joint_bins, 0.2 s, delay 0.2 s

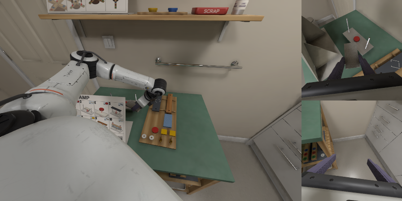R joints -30 18 20 121 -140 53 -21, 395 -357 790, 70 12 -71, 17 -99 0, 128. L joints 91 55 -111 106 -113 103 151, 411 430 916, -8 60 -80, 99 14 0, 55. Torso joints 401. Base. Head 42 42. Camera 132 56 1376, 55 50 -67, 67 -74 0

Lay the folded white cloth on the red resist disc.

128 128 128 128 128 128 128 255 126 127 132 105 137 132 133 92 128 128 128 128 128 128
